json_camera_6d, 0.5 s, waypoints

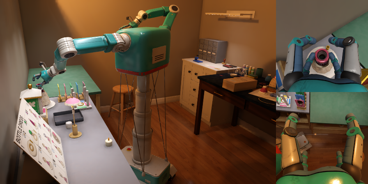R -103 -492 1938, -68 72 13, 20 1 98, 126, tips 0 -73 123, 72 0 123, 0 72 123, -72 0 123. L -697 -72 1572, -84 42 35, -20 -83 52, 50, tips 0 30 121, 27 0 121, 0 -34 122, -33 0 122. Base. Camera 664, 1 -94 -34
{"right": {"position": [-0.103, -0.492, 1.938], "rotation": [-0.704, -0.694, 0.149, 0.200, 0.007, 0.980], "gripper": 0.126, "thumb": [0.000, -0.073, 0.123], "index": [0.072, 0.000, 0.123], "middle": [0.000, 0.072, 0.123], "ring": [-0.072, 0.000, 0.123]}, "left": {"position": [-0.697, -0.072, 1.572], "rotation": [-0.504, -0.368, -0.782, -0.197, -0.832, 0.519], "gripper": 0.050, "thumb": [0.000, 0.030, 0.121], "index": [0.027, 0.000, 0.121], "middle": [0.000, -0.034, 0.122], "ring": [-0.033, 0.000, 0.122]}, "base": [0.000, 0.000, 0.000]}

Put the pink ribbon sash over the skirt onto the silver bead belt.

{"right": {"position": [-0.103, -0.492, 1.938], "rotation": [-0.704, -0.694, 0.149, 0.200, 0.007, 0.980], "gripper": 0.126, "thumb": [0.000, -0.073, 0.123], "index": [0.072, 0.000, 0.123], "middle": [0.000, 0.072, 0.123], "ring": [-0.072, 0.000, 0.123]}, "left": {"position": [-0.697, -0.058, 1.577], "rotation": [-0.504, -0.367, -0.782, -0.198, -0.832, 0.518], "gripper": 0.035, "thumb": [0.000, 0.029, 0.121], "index": [0.027, 0.000, 0.121], "middle": [0.000, -0.026, 0.120], "ring": [-0.026, 0.000, 0.120]}, "base": [0.000, 0.000, 0.000]}
